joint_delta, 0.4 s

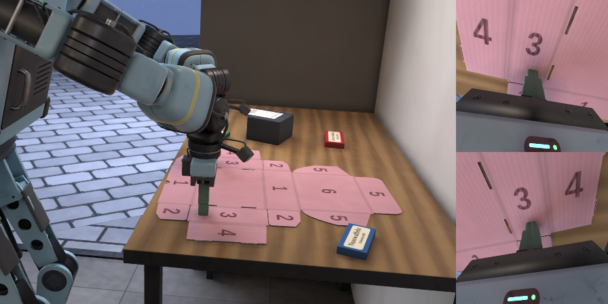R joints 89 29 -107 87 76 -65 63, 474 -160 15, 1 0 -100, -1 -100 0, 0. L joints 67 30 -75 87 58 -83 55, 474 161 15, 2 0 -100, 0 -100 0, 0. Torso joints 488. Base. Camera 530 -1164 480, -1 95 -32, 100 3 5

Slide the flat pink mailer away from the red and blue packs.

R501529474569476507549500 L472523490576483488551500 B500500500
